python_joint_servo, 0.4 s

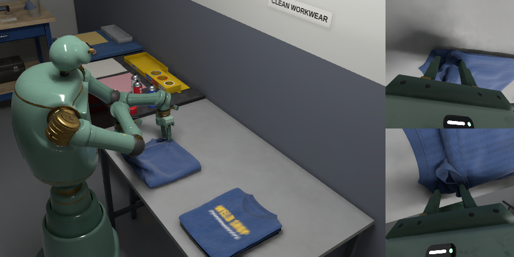R joints 64 -11 -94 92 103 -130 128, 285 102 45, 6 -15 -99, 37 -91 16, 46. L joints 41 27 -36 95 88 -121 -79, 497 187 44, 7 -16 -99, 37 -91 17, 46. Torso joints 333. Base. Camera 272 -1483 1194, 18 82 -55, 98 -20 3
right.servo_j([1.113, -0.195, -1.638, 1.613, 1.795, -2.269, 2.237])
right.gripper.move(0.046)
left.servo_j([0.714, 0.477, -0.635, 1.654, 1.535, -2.111, -1.386])
left.gripper.move(0.046)
torso.move(0.333)
base.move(0.000, 0.000, 0.000)

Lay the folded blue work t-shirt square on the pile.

right.servo_j([1.117, -0.191, -1.631, 1.605, 1.796, -2.267, 2.222])
right.gripper.move(0.075)
left.servo_j([0.704, 0.464, -0.621, 1.666, 1.543, -2.142, -1.364])
left.gripper.move(0.075)
